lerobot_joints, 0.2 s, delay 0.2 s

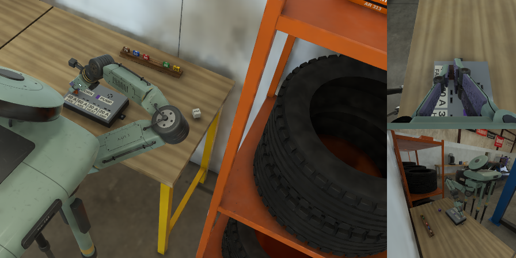R joints 58 112 -80 132 127 -46 157, 555 227 90, -1 62 -78, 100 1 0, 8. Torso joints 618. Base. Camera -201 -571 1234, 57 21 -80, 45 -89 9
{"j1.pos": 58.1, "j2.pos": 112.2, "j3.pos": -80.1, "j4.pos": 132.5, "j5.pos": 126.8, "j6.pos": -45.6, "j7.pos": 157.4, "grip.pos": 6, "t1.pos": 618.2, "forward.pos": 0.0, "left.pos": 0.0, "turn_left.pos": 0.0}

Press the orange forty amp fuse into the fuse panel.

{"j1.pos": 57.7, "j2.pos": 111.8, "j3.pos": -81.9, "j4.pos": 133.0, "j5.pos": 125.3, "j6.pos": -44.3, "j7.pos": 157.5, "grip.pos": 0, "t1.pos": 618.2, "forward.pos": -0.1, "left.pos": -0.1, "turn_left.pos": 0.0}
